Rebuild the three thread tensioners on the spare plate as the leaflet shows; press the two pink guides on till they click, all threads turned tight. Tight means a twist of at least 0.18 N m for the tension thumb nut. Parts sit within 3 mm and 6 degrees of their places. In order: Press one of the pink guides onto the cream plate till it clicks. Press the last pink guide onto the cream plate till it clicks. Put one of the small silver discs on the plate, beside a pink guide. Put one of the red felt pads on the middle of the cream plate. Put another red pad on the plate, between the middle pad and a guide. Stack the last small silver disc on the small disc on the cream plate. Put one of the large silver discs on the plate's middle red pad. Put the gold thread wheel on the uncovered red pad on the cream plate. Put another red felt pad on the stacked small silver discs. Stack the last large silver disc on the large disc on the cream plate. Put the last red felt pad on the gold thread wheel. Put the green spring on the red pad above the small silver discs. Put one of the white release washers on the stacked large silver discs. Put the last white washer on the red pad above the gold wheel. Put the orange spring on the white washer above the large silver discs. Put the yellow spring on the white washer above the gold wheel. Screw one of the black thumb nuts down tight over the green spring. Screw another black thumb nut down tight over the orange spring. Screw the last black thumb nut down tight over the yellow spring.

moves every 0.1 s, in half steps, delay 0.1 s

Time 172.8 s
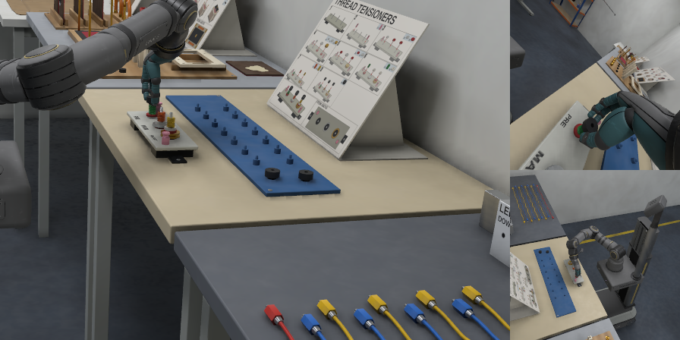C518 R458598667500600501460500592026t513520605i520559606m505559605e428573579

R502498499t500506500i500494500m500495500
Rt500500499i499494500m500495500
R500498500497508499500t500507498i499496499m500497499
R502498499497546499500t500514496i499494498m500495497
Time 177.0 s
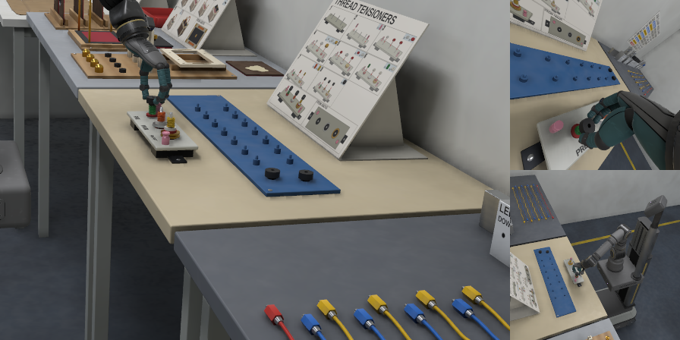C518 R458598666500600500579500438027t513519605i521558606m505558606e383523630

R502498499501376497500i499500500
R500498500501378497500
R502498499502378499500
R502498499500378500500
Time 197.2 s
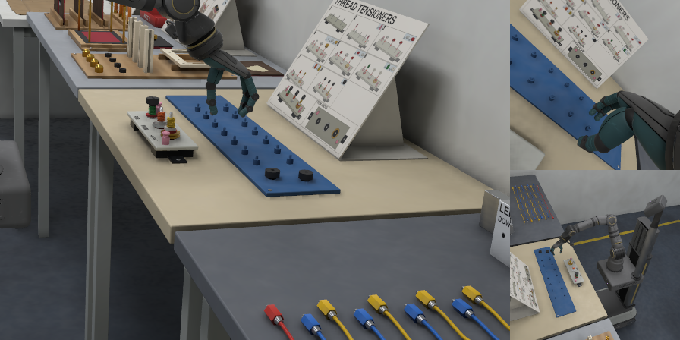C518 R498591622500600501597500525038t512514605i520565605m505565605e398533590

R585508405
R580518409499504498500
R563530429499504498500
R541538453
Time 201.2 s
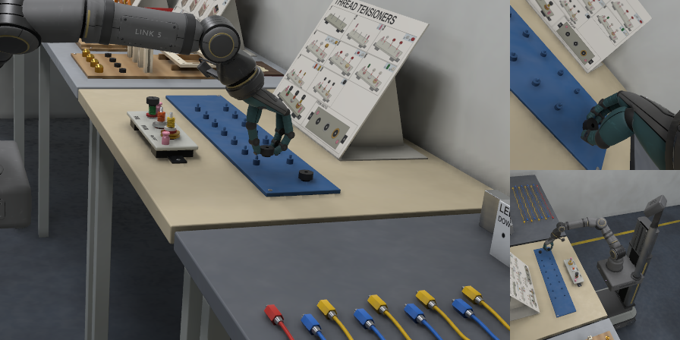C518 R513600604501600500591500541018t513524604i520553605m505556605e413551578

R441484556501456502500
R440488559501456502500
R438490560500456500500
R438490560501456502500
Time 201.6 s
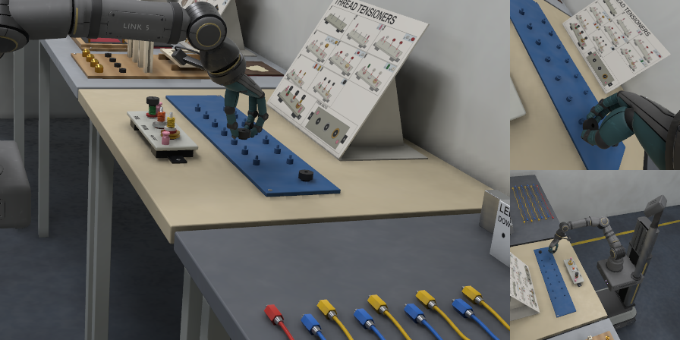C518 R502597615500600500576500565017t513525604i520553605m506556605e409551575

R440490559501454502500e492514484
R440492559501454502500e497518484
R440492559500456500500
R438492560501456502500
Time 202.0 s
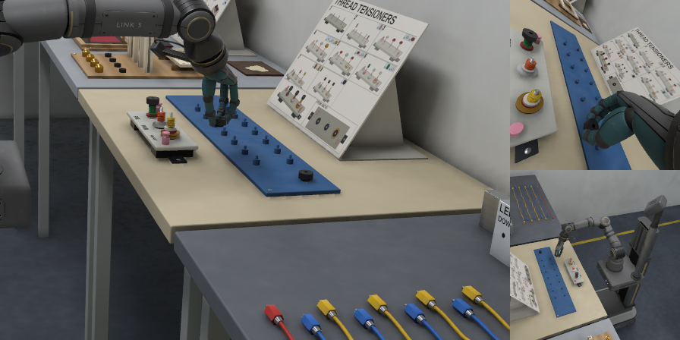C518 R491595625501600500555500584017t513525604i520552605m506556605e407552572

R440490559501456502500
R440490559501456502500
R440490559500456500500
R439490557500456500500t501512497m499493497
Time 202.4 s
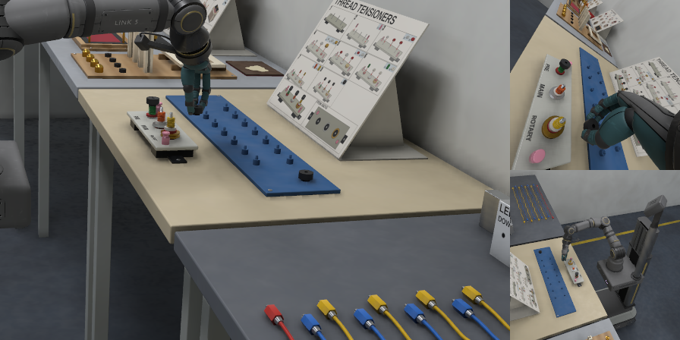C518 R479593636501600500530500595017t513525604i520552605m506556605e407554571

R440492559501456502500
R441496556501456502500
R451502549501464502500
R464506536501472502500
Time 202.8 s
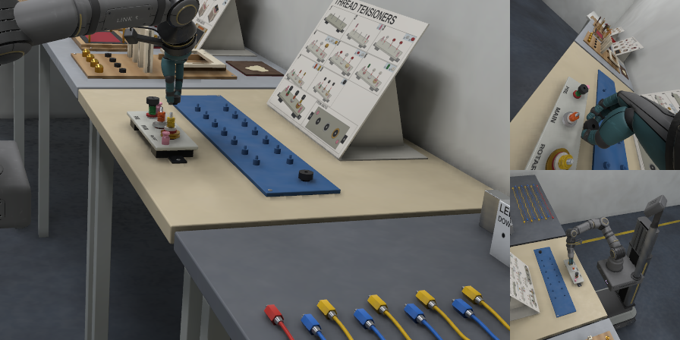C518 R467592648500600500500500600017t513525604i520552605m505556605e410555572

R479510521500482500500
R489510510500490500500e511512499
R497506504500496500500
hold
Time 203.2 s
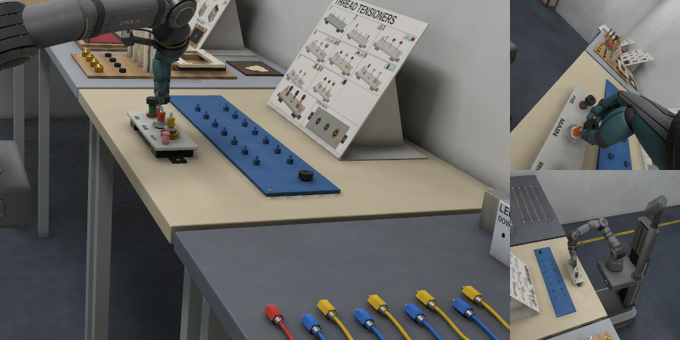C518 R464594650500600500491500600017t513525604i520552605m505556605e412556573

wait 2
R499502498t501514495i499494498m500492497
R496506497t501515495
R496512497
R499514498
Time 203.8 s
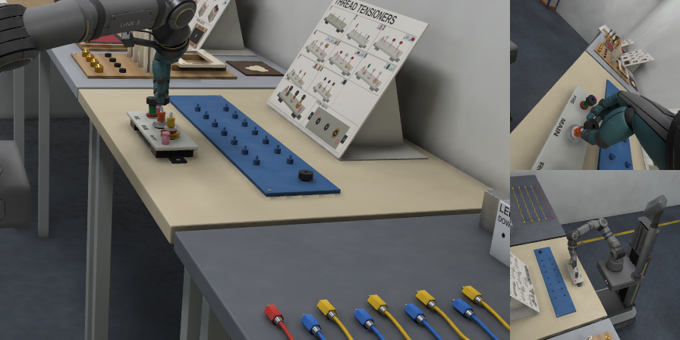C518 R464595650500600500491500600016t513525604i520552605m505556605e412557572

R500514500
R502510499
R500506500
hold
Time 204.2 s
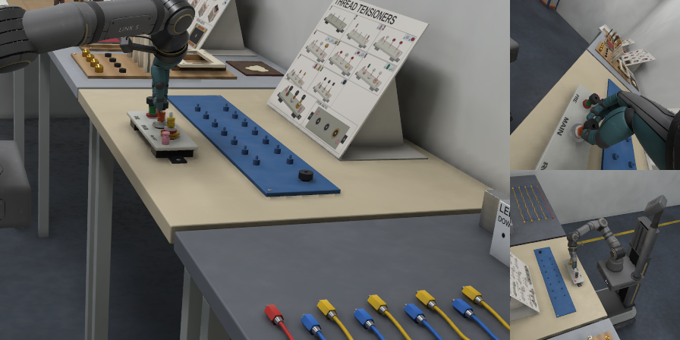C518 R464597650500600500491500600016t513525604i520552605m505556605e412558572

R502502499
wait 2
R502502499498544501500
R502500499498588501500
R500500500500618500500
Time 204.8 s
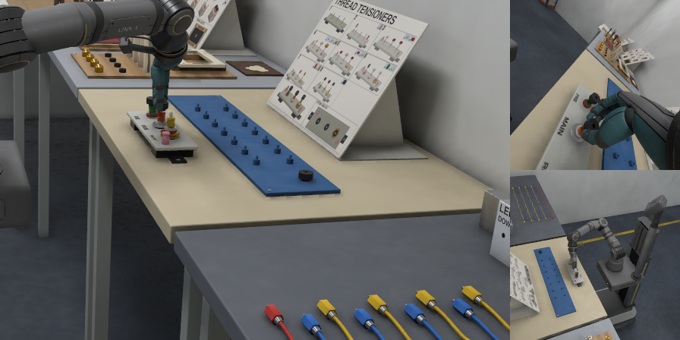C518 R464597650500600500497500600016t513525604i520552605m505556605e410557571

R502500499502622499500
R501498497502624499500
R503498496500624500500t500513496m500490496
R501502497500622500500
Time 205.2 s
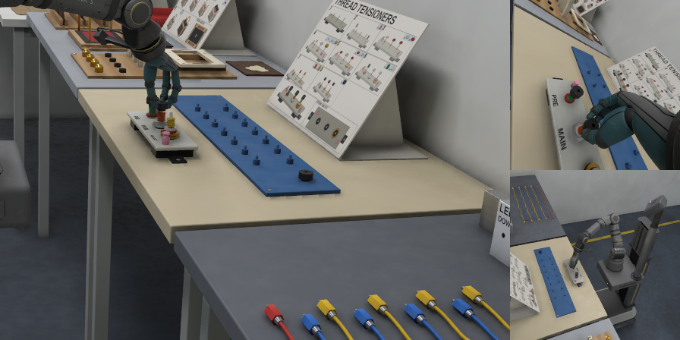C518 R463597650500600500566500575017t513526604i521553605m505557605e389537580

R501504497501620502500e447446624
R500504496501622502500e491472587
R500504496500624500500e526484567
R499502494497626499500e542488573
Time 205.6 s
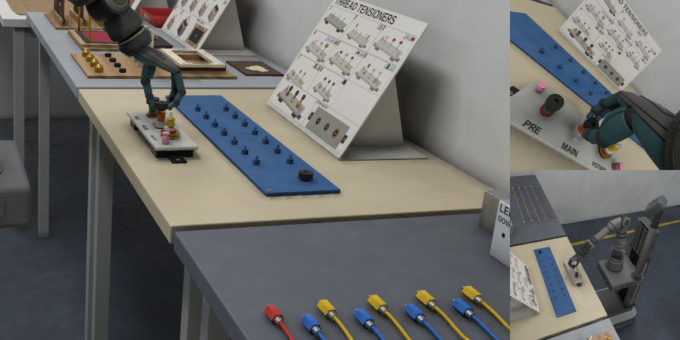C518 R464597651499600501600501508017t513527604i521554605m506557605e377524603

R499502494497626499500
R498504492498626501500
R496502493498626501500e515510658
R496500493498626501500e513530667
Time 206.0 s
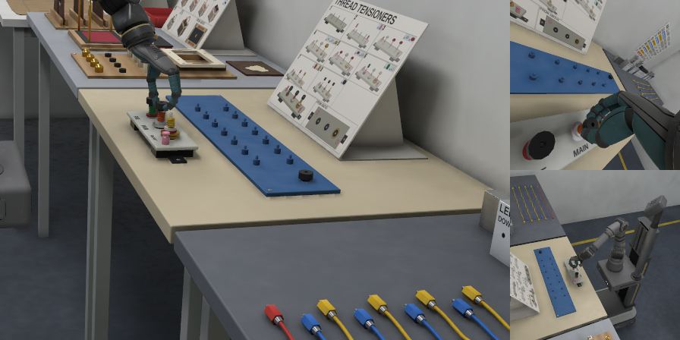C518 R464597651500600501576501435017t515526604i521554605m506556604e384523620

R496498496497624499500t496514496m499492498e520548658
R496500496500624500500
R494500496500624500500e560562600
R494502496501624502500
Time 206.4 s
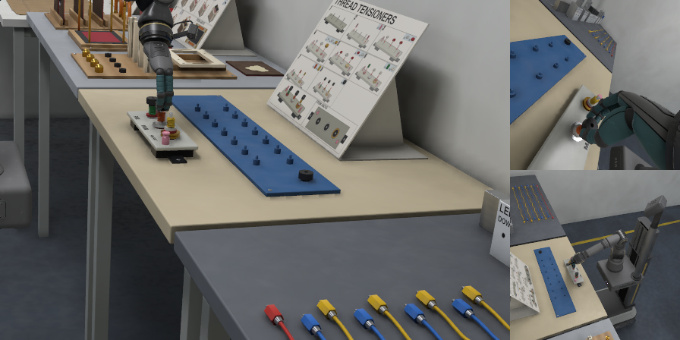C518 R465597650501600500508500400017t516524605i521553605m506554605e389530648

R493502499499620503500e576556545
R493502499499586503500t495516495i499495499m499494498
R493500499501546502500
hold
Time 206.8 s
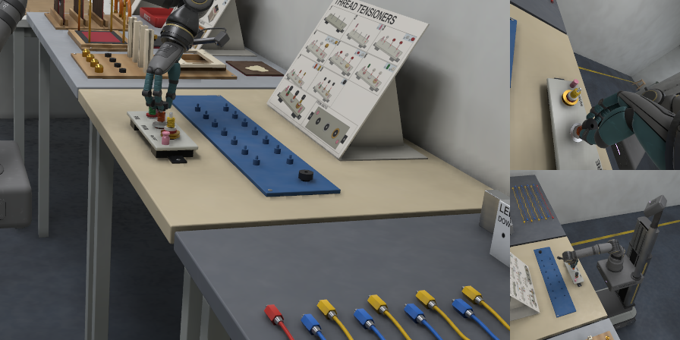C518 R465597650501600499438500422017t514523605i521552605m505554605e402540658

R494500501
hold
hold
R496502502t497513496i499497499m500496498
R499502503501490502500t499505499i500499500m500498500
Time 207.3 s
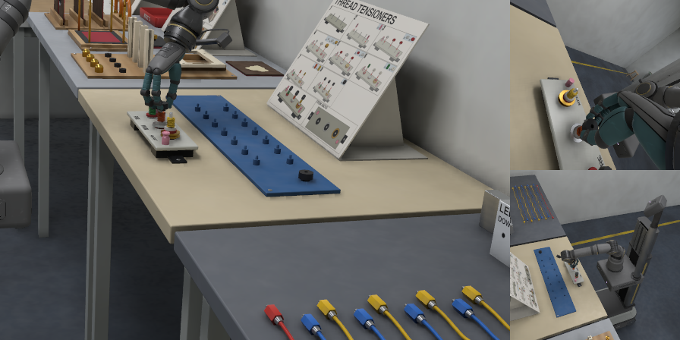C518 R465597650501600500435501424017t514523605i521551605m505554605e402541658

R499502503501452502500t500499500i500501500m500501500
R499500503500410500500i500501500m500501500e443462479
R499500503500380500500t499498500i500502500m500502500
R498500501500372500500t499498500i500502500m500502500e424434426
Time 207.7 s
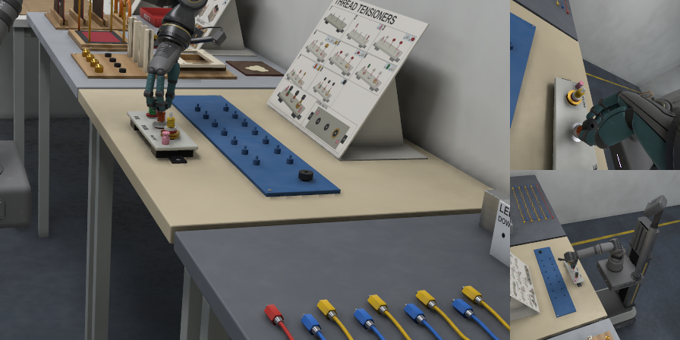C518 R465597650500600501465501406020t515521605i521554605m505555605e398538657

R500500500498370501500t499497500i500502500m500503500
R502500499499370498500m500501500
R502500499499368498500i500502500
R500504500500368500500t499500500e505472297
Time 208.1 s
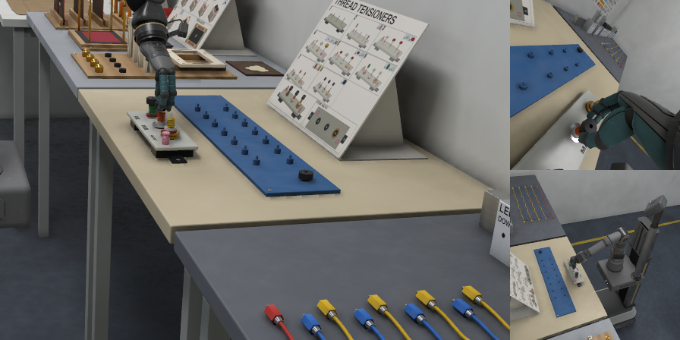C518 R465597650500600500545500411026t514519605i521556605m505558605e385526641

R501506502501370502500i499502500m500501500
R501500502502372499500t499501500
R501498502502372499500e511550327
R502498499502372499500
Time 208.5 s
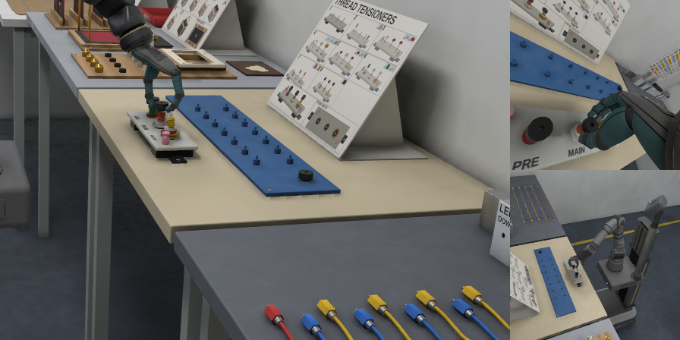C518 R464598650499600500596501473027t513519605i520558605m505558605e387525605

R502498499501372497500
R502498499502372499500
R502500499500372500500
R504502498500372500500
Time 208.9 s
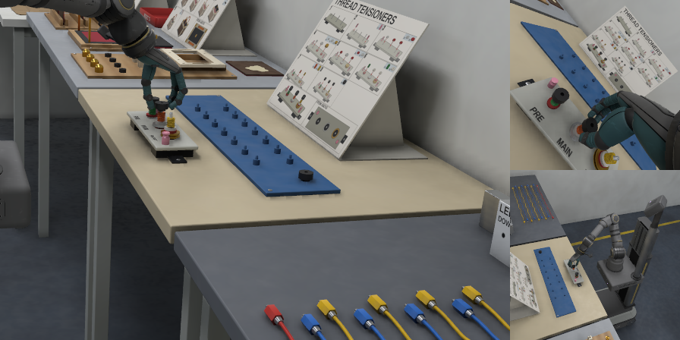C518 R464597650500600500585500552026t513519605i520558605m505559605e392540577

R502502499500370500500
R502502499500370500500e603624492
R500502500500370500500
R500502500500370500500
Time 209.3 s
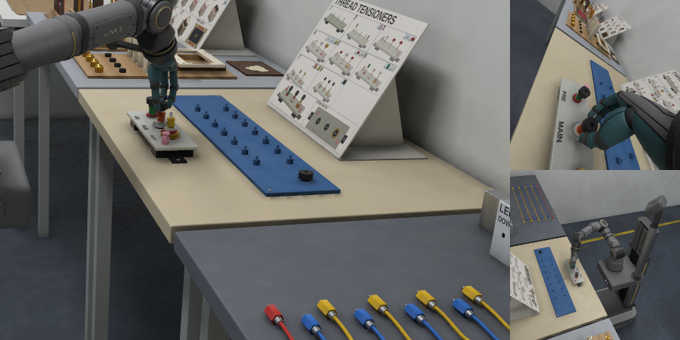C518 R464597650500600500520500598026t513519605i520558605m505559605e409565566

R501500502500370500500e597544570
R503498501500372500500
R503498501497372499500
R500498500497372499500e557462597
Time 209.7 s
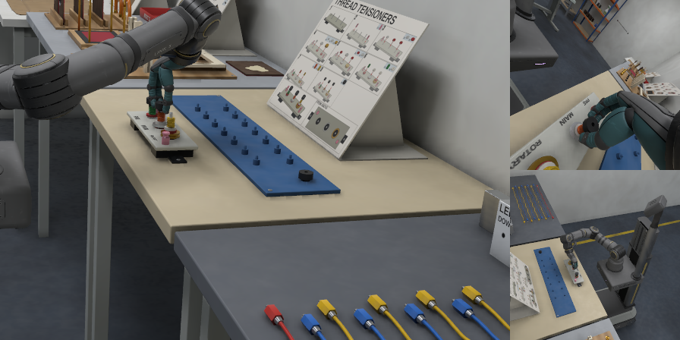C518 R465598650500600501442499582026t513519605i520558605m505559605e427576577

R500498500497372499500e537432598
R500496500499380498500t500504499i500498500m500498500e511398595
R500492500499416498500t500507499i500495500m500496500e495408572
Rt500506500m500496500e485436538
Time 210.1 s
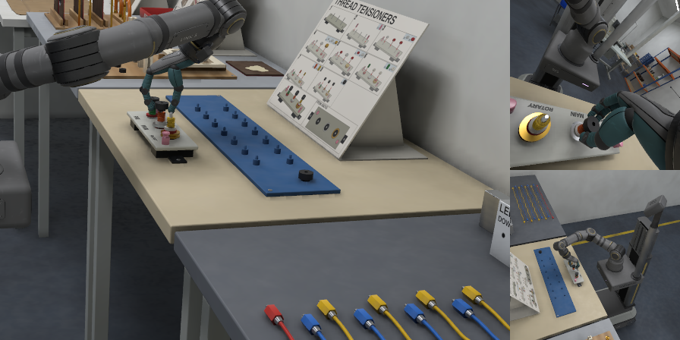C518 R464598651499600501401499517024t513521604i520557605m505558605e435567595

R501494497499492498500t500499500i500495500m500496500
R501496497499506498500i500500499m500495500e489482501
R501498497499544498500t500505499i500497499m500499500
R501498497500586500500t500512497i499494498m500497498
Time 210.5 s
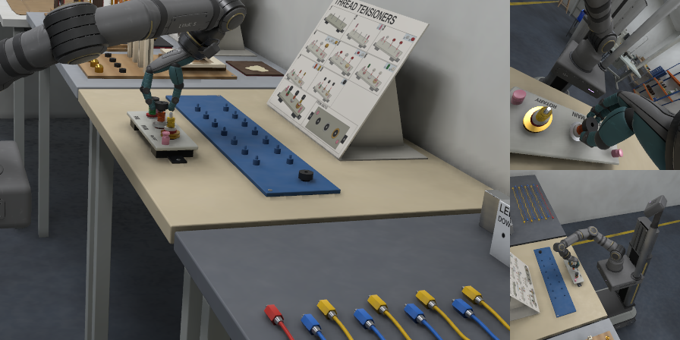C518 R464598651500600500401500510021t513521605i520555605m505554606e433558599

R501498497500618500500t501518495i499491498m500494497
R501498497500628500500t503517495m500492497
R500496500500630500500m500492497
R500496500501632502500
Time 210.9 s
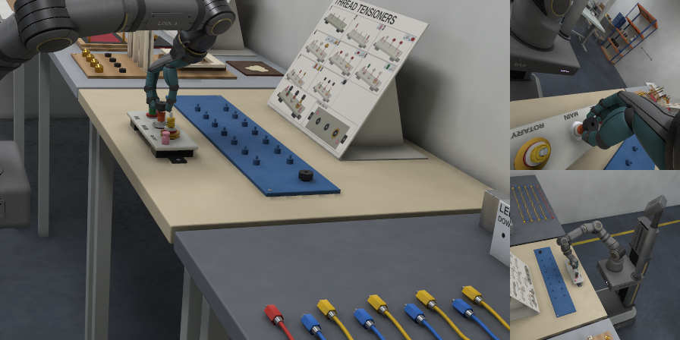C518 R465598650501600500431501572018t511524604i521554605m505554605e424552589

R500496500503632501500i498491497
R499496498503630501500t504516495
R499496498502630499500e373424522
R500496500500630500500
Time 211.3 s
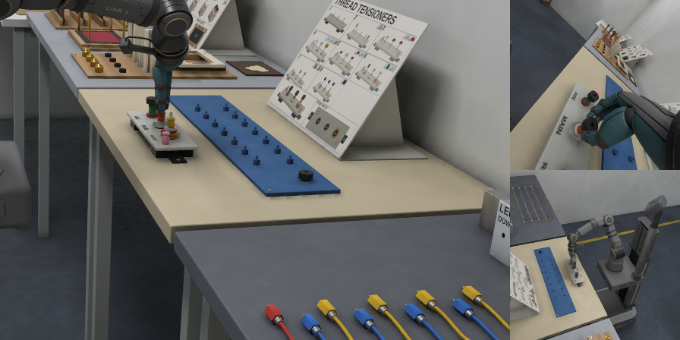C518 R465598650500600500506500600018t512524604i521554605m506554605e403540583

R500494500500628500500
R500496500500622500500
R500498500502610499500
R500500500502596499500
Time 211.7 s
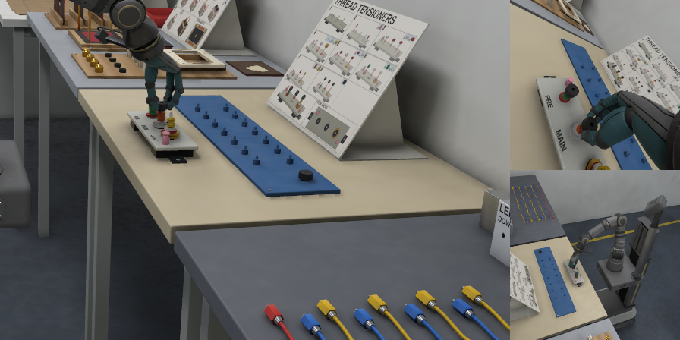C518 R464598650500600499575501566018t512524604i521554605m506554605e382527596

R500500500501586502500
R500498500501586502500
R501498502500590500500
R501498502499598498500
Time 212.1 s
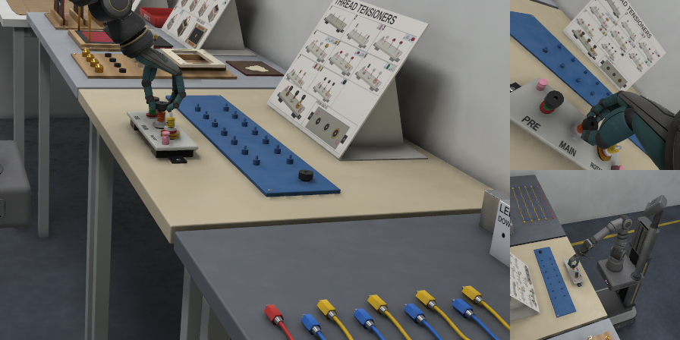C518 R464598650498600500599501516017t512524604i521555605m506554605e375524607

R503498501499608498500e543494546
R503498501499620498500t504516495
R503498501499626498500
R502498499497630499500e532510642
